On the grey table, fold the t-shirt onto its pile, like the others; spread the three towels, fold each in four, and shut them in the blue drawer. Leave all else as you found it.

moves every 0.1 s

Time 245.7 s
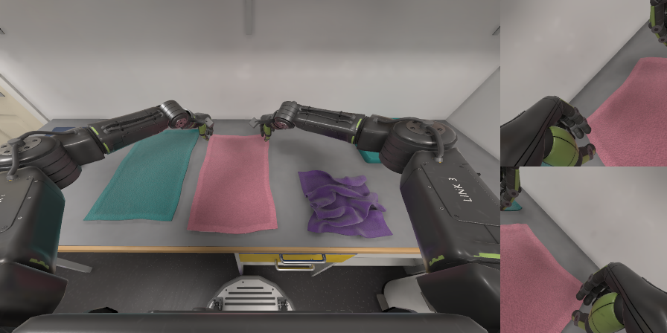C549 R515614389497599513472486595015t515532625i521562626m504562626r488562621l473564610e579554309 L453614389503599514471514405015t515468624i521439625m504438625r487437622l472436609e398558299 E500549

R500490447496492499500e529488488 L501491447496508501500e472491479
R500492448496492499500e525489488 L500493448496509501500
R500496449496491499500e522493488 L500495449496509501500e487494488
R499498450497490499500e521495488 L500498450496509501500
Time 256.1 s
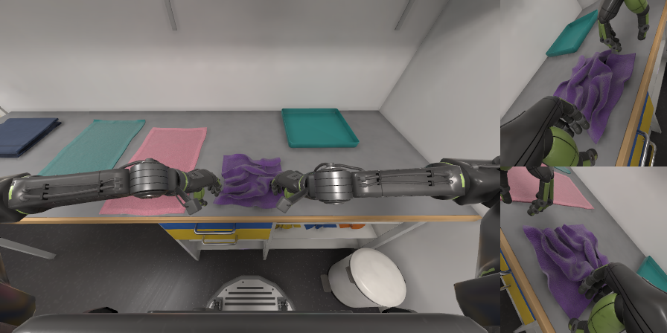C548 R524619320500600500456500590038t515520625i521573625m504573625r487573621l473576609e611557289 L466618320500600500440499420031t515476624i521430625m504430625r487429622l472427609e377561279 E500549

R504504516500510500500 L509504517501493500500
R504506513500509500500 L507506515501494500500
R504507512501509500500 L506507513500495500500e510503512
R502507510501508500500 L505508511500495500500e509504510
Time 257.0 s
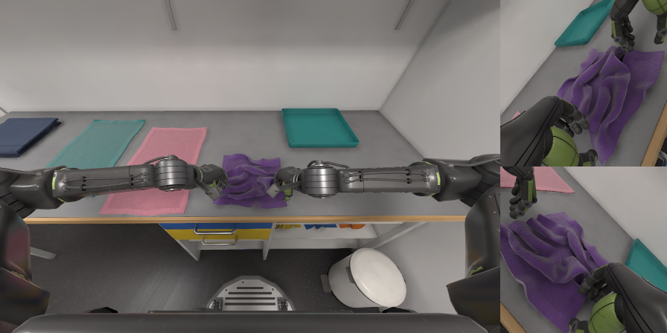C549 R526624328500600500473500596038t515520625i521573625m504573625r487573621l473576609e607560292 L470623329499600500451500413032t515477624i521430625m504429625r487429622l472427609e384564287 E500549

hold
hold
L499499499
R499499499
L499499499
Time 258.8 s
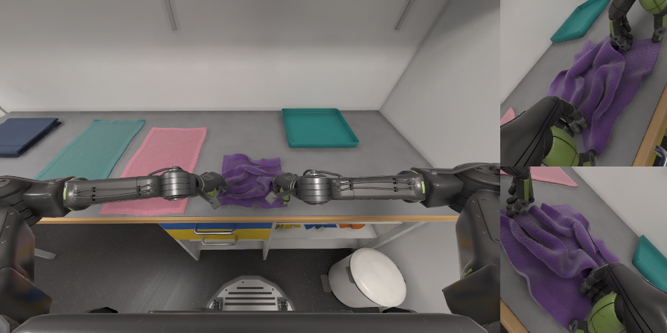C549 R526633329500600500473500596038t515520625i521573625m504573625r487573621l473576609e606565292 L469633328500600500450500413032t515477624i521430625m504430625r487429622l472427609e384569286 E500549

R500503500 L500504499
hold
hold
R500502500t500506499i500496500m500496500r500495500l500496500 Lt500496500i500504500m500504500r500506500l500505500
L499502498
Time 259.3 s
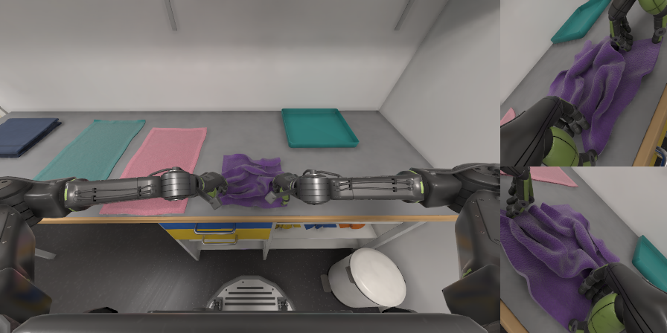C548 R526633330499600500473500596037t515520625i521572625m504572625r487572622l473575609e606566292 L470633329500600501450501413031t515476624i521431625m504430625r487431622l472428609e384570286 E500549

R500501501i500496500m500496500r500495500l500496500 Lt500496500i500504500m500504500r500506500l500505500
Rt500504500i500495500m500496500r500495500l500496500 Lt500496500i500505500m500504500r500506500l500505500
R500501500t500503500m500496500r500495500l500495500 Li500505500m500504500r500506500l500505500
R500501500t500498500i500495500m500496500r500495500l500495500 Lt500497500i500505500m500504500r500506500l500506500
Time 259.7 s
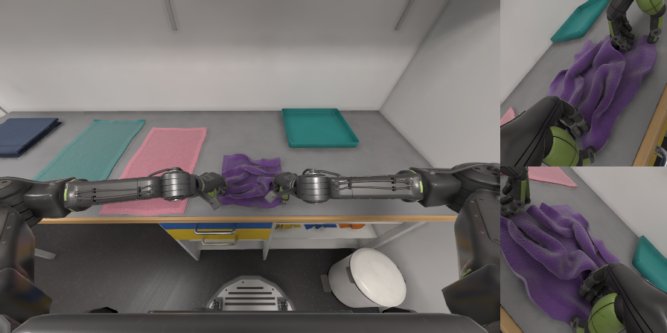C548 R525633330499600500473500596027t515525624i521568625m504567625r487565622l473569610e606566292 L469633328500600500450500413021t515471624i521436625m504435625r487439622l472436609e384570286 E500549

R500502500i500495500m500496500r500495500l500495500 L500500498t500496500i500505500m500505500r500506500l500506500
R501502500i500495500m500496500r500495500l500495500 Lt500496500i500506500m500505500r500506500l500506500
R501501499i500494500m500496501r500495500l500494500 Lt500496500i500506500m500505500r500506499l500506500
Ri500494500m500496501r500495500l500494500 Lt500495500i500507499m500505500r500506499l501506500
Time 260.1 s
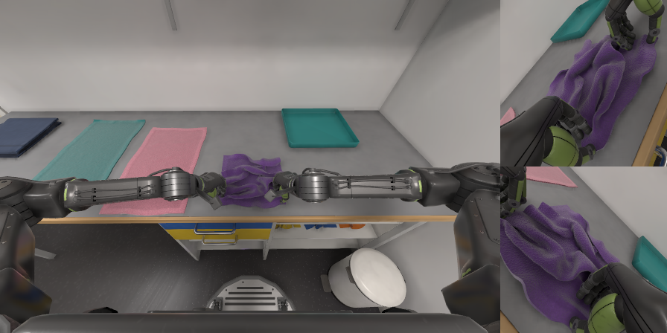C548 R525633331499600500473499596025t515522624i521563626m504562625r487559622l472563610e606566292 L469633328500600500450500413013t515468624i521440626m504440625r487446622l472443609e384570286 E500549

Ri500494499m500496500r500495500l500494500 Lt500495500i500508499m500505500r500506500l501506500
Ri500493500m500495500r500495500l500494500 Lt500495500i500507499m500506500r500505500l500506500
Ri500494500m500495500r500495500l500494500 L500501498t500494500i500506500m500506500
Ri500494500m500495500r500495500l500494500 Lt500494499i500507499m500506499
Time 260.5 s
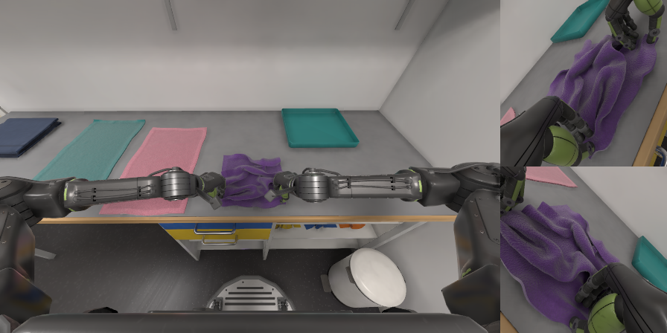C548 R525633331499600500473499596020t515522624i521557626m504557625r487553622l472555610e606566292 L469633328500600500450500413004t515465625i521446626m504446626r487453622l472450610e384570286 E500549

Ri500492499m500495500r500495500l500494500 Lt500492499i500502499m500507499
Ri500492499m500495500r500495500 Lt500492499m500506499
Ri500493498m500495500 Lt501488497i499509497m501503499
Rm500495500 Lt503472487i498520492m501507495
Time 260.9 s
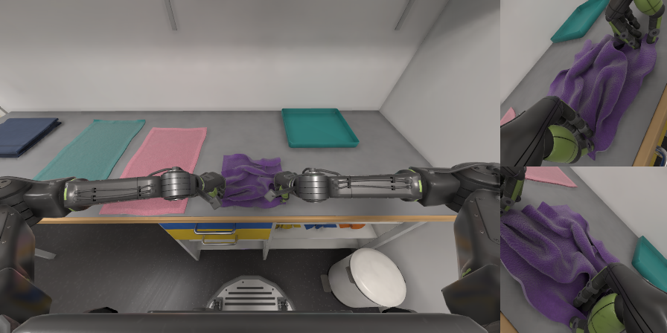C548 R525633331499600500473499596012t515523624i522549625m504551626r487547622l472549610e606566292 L469633328500600500450500413000t515462626i521446626m503449627r487453621l472451609e384570286 E500549

Rt500504500i499500500m500499500 Lt506457475i497528487m502512492
Rt501520496i498493497m500496498 Lt507455472i497529485m501514492
Rt503537487i497484492m500492495 Lt507464476
Rt506545478i497477487m501487493
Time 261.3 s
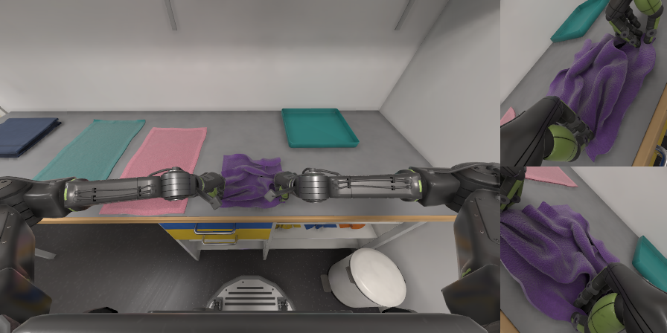C548 R525633331500600500473500596001t516531623i520547624m504548624r487547622l472549610e606566292 L469633328500600500451500413000t514451621i522450626m505452624r487453621l472451609e385570286 E500549

Ri497477487
Rt505541479m502490495 Lt507466477
Rt505541478m502489494
R500499500t505542477 L501499498
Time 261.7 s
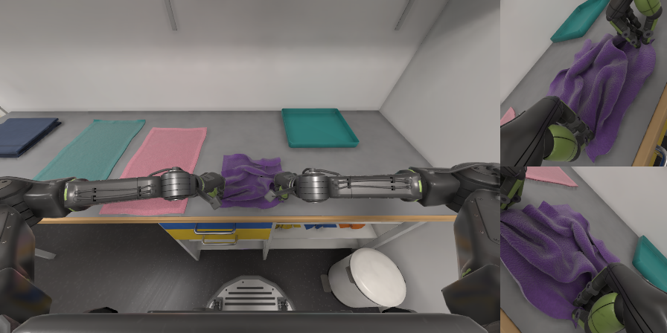C548 R525633331500600500473500596000t516533623i521547625m504545624r487547622l472549610e606566292 L469633328500600500451500413000t514451622i522450626m505452624r487453621l472451609e384570286 E500549

R501493499t505542477e500494501 L500493498
R502485498i496476486m502490494e502489500 L500485499
R503478498t505542477e503486499 L499478500
R503475498 L498474500
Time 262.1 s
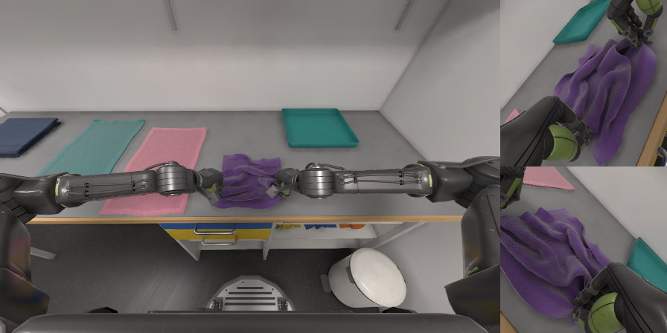C549 R526626330500600500473500596000t517534623i522548625m504545624r487547622l472549610e607562292 L469626328499600500451500413000t514451622i522450626m505452624r487453621l472451609e384567286 E500549

R502473498501501500500 L499472500501499500500
R502471499 L499471500501498499500
R503469499501501500500 L499470500501496499500t504480489i498515492m499505497r500496500l501496500e498484501
R502469499502501500500 L498469500502495499500
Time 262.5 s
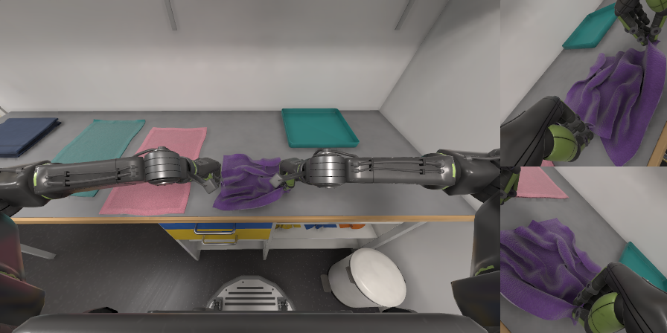C549 R527614330499600502475498597000t517535623i522548625m504545624r487547622l472549610e609556291 L468614329501600502454502411000t513451622i520448626m504452624r487451621l472449609e382561286 E500549

R502469499502501501500 L499468500502494499500t505479489i498517492
R502469499502501501500 L499469500502494499500t506474484i501522490m501507496
R502469499503501500500e503483497 L499469500502495499500t505478487i501519492m501505498
R501470500502502500500e501484499 L499470500502495499500t504484491i499513495m501504499
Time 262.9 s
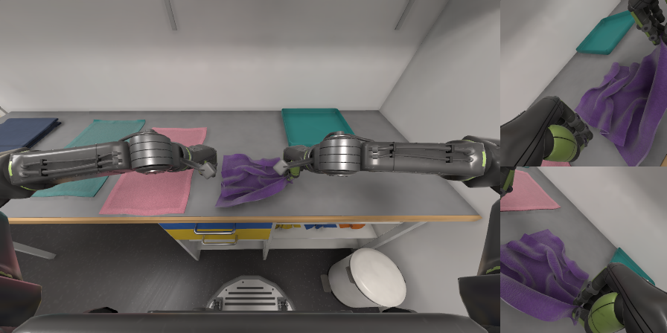C549 R528600330499600506477494597000t517535623i522548625m504545624r487547622l472549610e610549289 L468600330502600505462506408000t512451621i519448626m502452624r487449621l473447609e382555286 E500549

R501473500502502501500e500486498 L499473500502495500500t503493495i501509497m501501500
R500475500 L499475500502496500500t502501499i503505499m500499501
R501478499501501500500 L499477500501496499500t500507501i499499500m500498501
R500480500502501500500 L499481500501496499500
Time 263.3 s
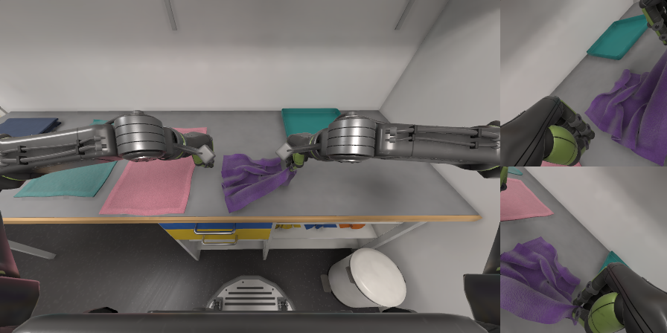C549 R528590331498600508479492597000t517535623i522548625m504545624r487547622l472549610e610544289 L467590330503600508469508405000t514454621i523449626m503452624r487449621l473447610e383550287 E500549

R500488500 L500489500
R500496499
hold
Lm499498501
hold
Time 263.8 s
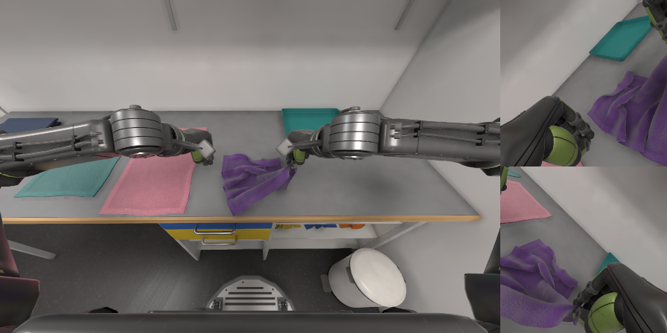C549 R528588331498600509479491597000t517535623i522548625m504545624r487547622l472549610e610543288 L467588330503600508470508405000t514455621i523448626m502450625r487449621l473447610e383549287 E500549

Lt500503500
hold
L500499499m501500500
hold
Lt501489496i499507498m501503498
Lt504473487i497516493m501508496
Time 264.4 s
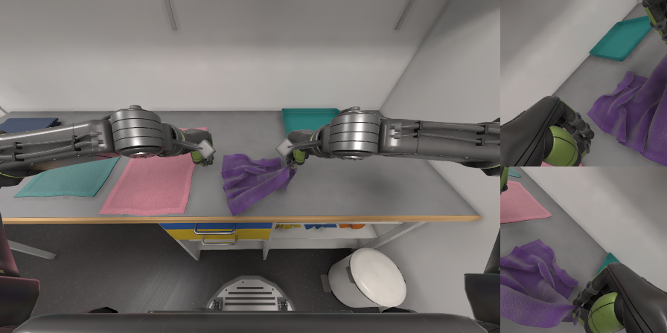C549 R528588331498600509479491597000t517535623i522548625m504545624r487547622l472549610e610543288 L467588330503600508470508405000t514456620i523449626m503450625r487449621l473447610e383549287 E500549

Lt506466479i498521489m501511494
Lt505474485i499516492m501509495
R501501499 L503504498t504484490i502510496m502505497r500497501l499497500
R503504498499499500500 L508512495499498501500t503506499i505496501m502494500r500492501l498490501
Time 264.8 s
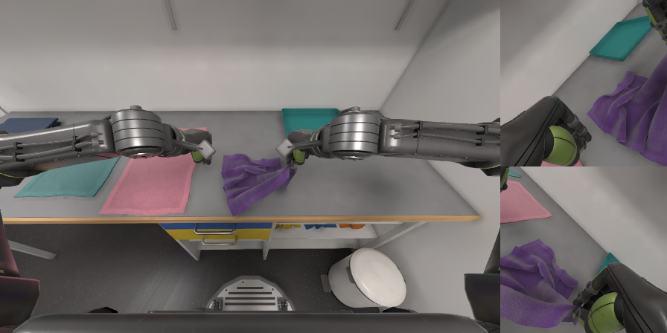C549 R528589331498600509479491597000t517535623i522548625m504545624r487547622l472549610e610543288 L468589330503600508470508405000t510451619i518450625m501448626r487448622l473446609e383550287 E500549

R504507497 L512517494498497501500t502528502i505476504m501484500r499480501l499481500
R505508497 L513520494498497500500t499533503i501472503m500481501r500481500l501483500e512506513
R505509497499499500500 L513521493498497500500t500526503i500481501m501485500r501487499l501488499
R505510497 L513522492498497501500t501511502i499493499m501491500r501494499l501494499
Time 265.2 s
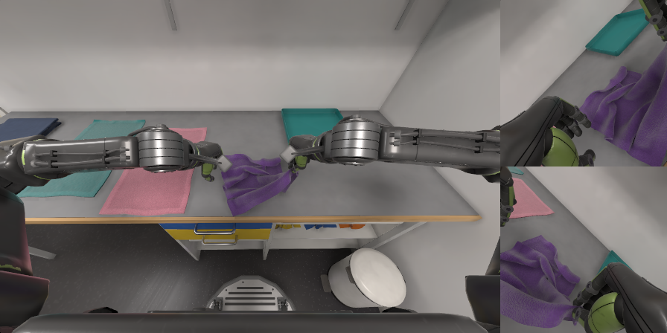C549 R530593330498600507477493597000t517535623i522548625m504545624r487547622l472549610e612545287 L473598328502600505474505404036t512479621i524426628m502431626r487429622l472427610e389553293 E500549

R505511497 L513523492498496501500t501502502i499499499
R505511497499499500500 L513523493498496501500i499500499m501498500
R505511497 L513523493498496501500t501498501
R505512497499499499500 L512521493498496500500i499500499
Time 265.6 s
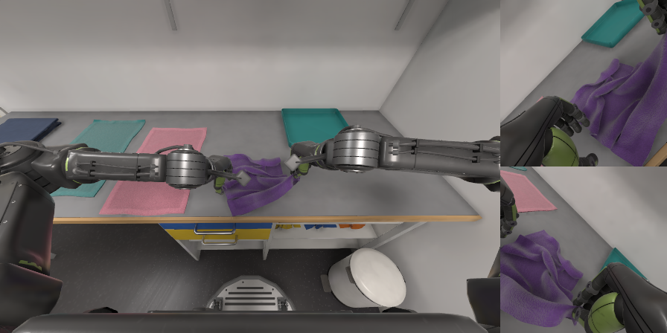C549 R532598329498600506476494597000t517535623i522548625m504545624r487547622l472549610e614548284 L479609325500600502480502402041t514482623i523426627m504427625r487426622l473424609e396559299 E500549

R505512497499499499500 L510520493498496500500i499500499
R505511497499499500500 L509519494499496500500e514509508
R504511497498499500500 L508517494500496500500i499501500e513509507
R504511498498499499500 L507515494500497500500t501499501i499501500
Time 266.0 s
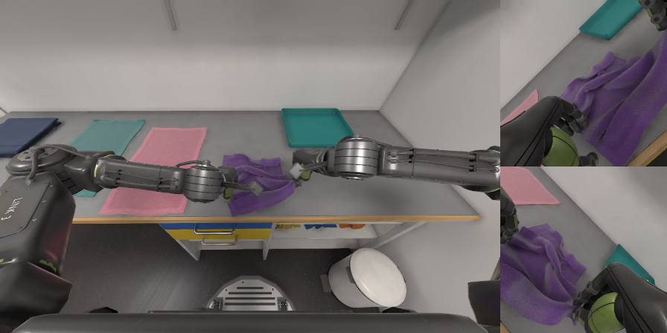C549 R535603328499600504475496597000t517535623i522548625m504545624r487547622l472549610e616550282 L483617322500600500486500401040t514481624i522426626m504427625r487426622l473424609e402564302 E500549

R503510498498500499500 L506514495500497500500
R503510498 L505512496500497500500
R503509498499499500500e500501498 L504510496500497500500
R502507498499499500500 L502509497500497500500
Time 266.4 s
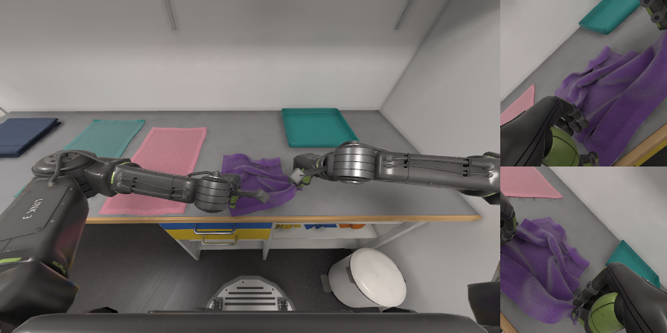C549 R536609327499600501474499597000t517535623i522548625m504545624r487547622l472549610e617552281 L485623320500600500491500400038t515480624i521427626m504427625r487426622l473424609e406569304 E500549

R501504499499500500500 L501505498
hold
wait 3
R499498499
hold
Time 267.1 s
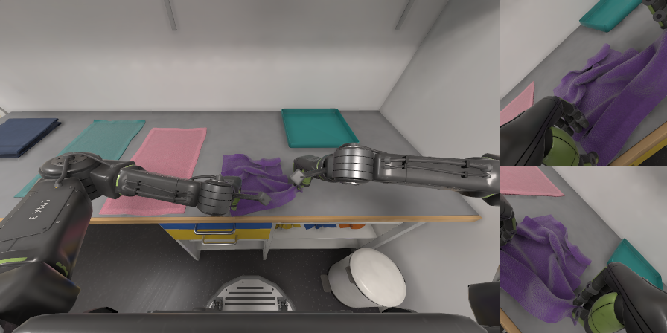C549 R537610327499600500474500597000t517535623i522548625m504545624r487547622l472549610e617552281 L486625320500600500492500400038t515480624i521427626m504427625r487426622l473424609e407570304 E500549

hold
hold
R499499499 L500502498
L500505498
R499499499 L499508498
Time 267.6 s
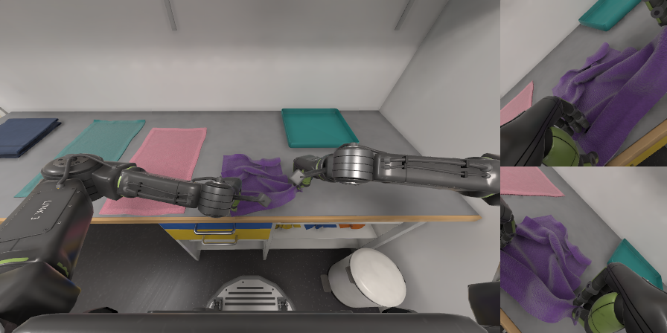C549 R536610327499600500474500597000t517535623i522548625m504545624r487547622l472549610e617552281 L486627320500600500492500400038t515480624i521427626m504427625r487426622l473424609e407571304 E500549

L499508499
L499509499
L499509498
L500509498
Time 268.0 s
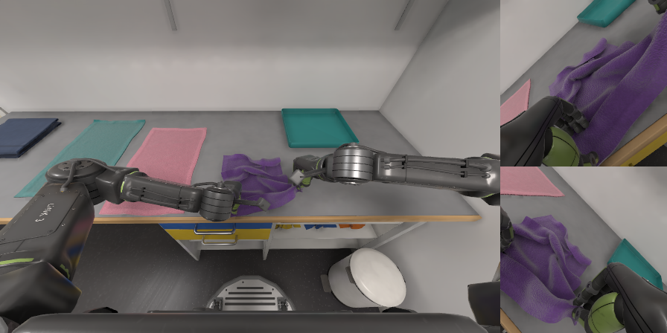C549 R536610327499600500474500597000t517535623i522548625m504545624r487547622l472549610e617552281 L486631319500600500492500400038t515480624i521427626m504427625r487426622l473424609e407574303 E500549

L500509499
L499508499
L499506499
Li500500499
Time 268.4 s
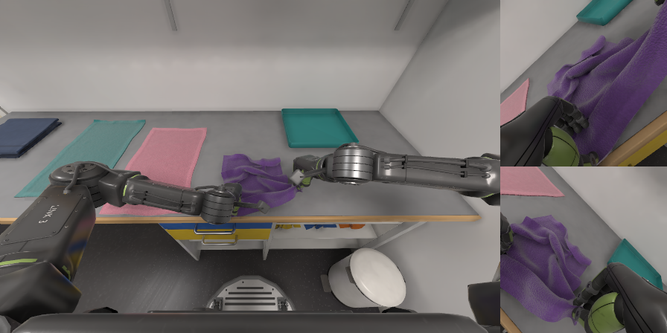C548 R536610327499600500474500597000t517535623i522548625m504545624r487547622l472549610e617553282 L486633320500600501492501400038t515480624i521427626m504428625r487426621l473424609e407575303 E500549

L499504498
hold
hold
L499503499t500495500i500503501m500504501r500505500l500506500
L499503500
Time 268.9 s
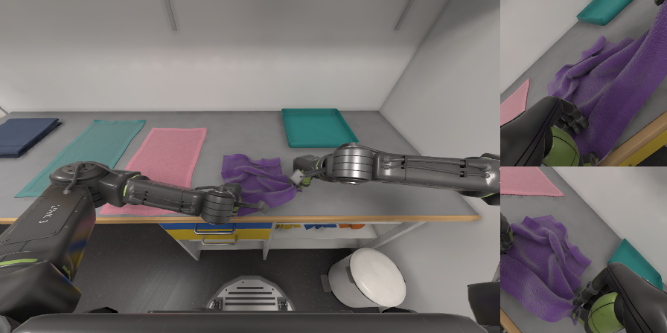C548 R536610327499600500474500597000t517535623i522548625m504545624r487547622l472549610e617553282 L486633320500600501492501400035t515479625i521428625m504429625r487428621l472427609e408576303 E500549

Lt500495500i500504500m500504500
L499504500t500494500i500506500m500505500r500505500l500505500
L499504500t500495500i500506500m500505500r500505500l500505500
L499503500t500494500m500505500r500505500l500505500
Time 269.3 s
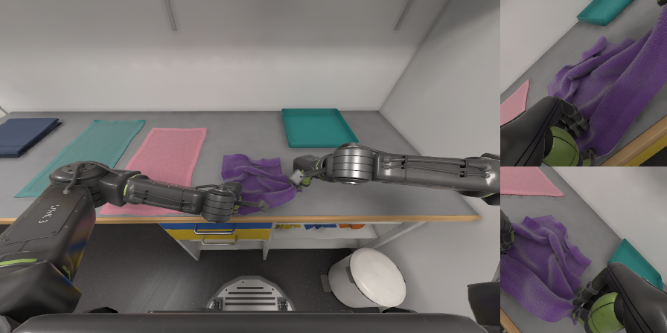C548 R536610327499600500474500597000t517535623i522548625m504545624r487547622l472549610e616553282 L486633321500600501492501400026t515474625i521432626m504435625r487434621l472434609e407575302 E500549

Lt500494500i500507500m500505500r500505500l500505500
L499504499t500494499i500507499m500505500r500505500l500505500
Lt500494499i500508499m500505500r500505500l500505500
Lt500494499i500503499m500505500r500505500l500505500
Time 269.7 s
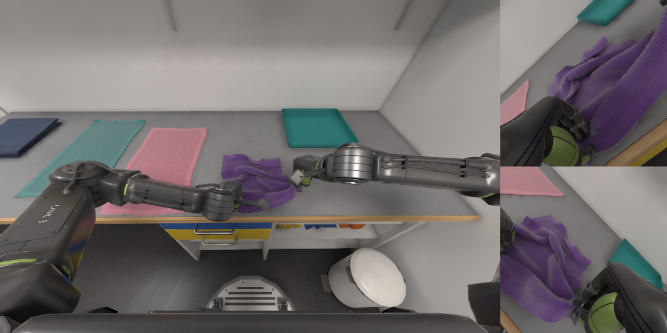C548 R536610327499600500474500597000t517535623i522548625m504545624r487547622l472549610e616552282 L486633321500600501492501400014t515468624i521437626m504440625r487439622l472440609e407575302 E500549

Lt500496500m500505500r500505500l500505500
Lt500496500m500506500r500505500l500505500
Lt500496500m500506499r500505500l500505500
Lt500495500m500501499r500505500l501505500
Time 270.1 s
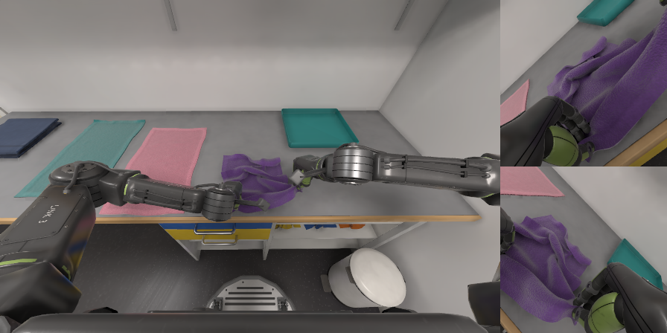C548 R536610327499600500474500597000t517535623i522548625m504545624r487547622l472549610e616552282 L486633321500600501492501400010t515465625i520437625m503443626r487445622l472446609e407575302 E500549

Lt500494500r500505500l501505500
Lt500494500r500505500l500504500
Lt500492500r500505500l500503500
Lt501488497i500505499m501503499r500496500l500497500
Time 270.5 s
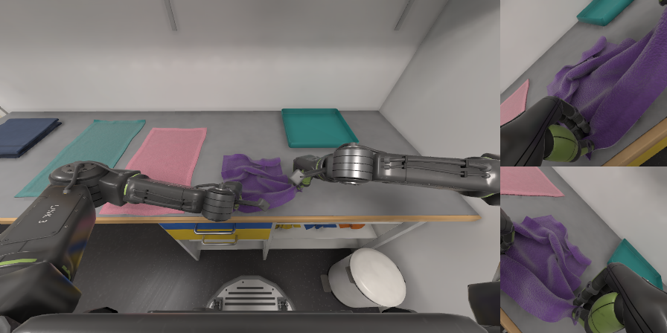C548 R536610327499600500474500597000t517535623i522548625m504545624r487547622l472549610e617553282 L486633321500600501492501400008t515462626i520436626m503441626r487451622l472451609e407575303 E500549

Lt503472488i500514496m501509497r500495500l500493500
Lt506458475i500523491m501514494r500496500l500494500
Lt505459472i499524489m501515493
Lt505461473
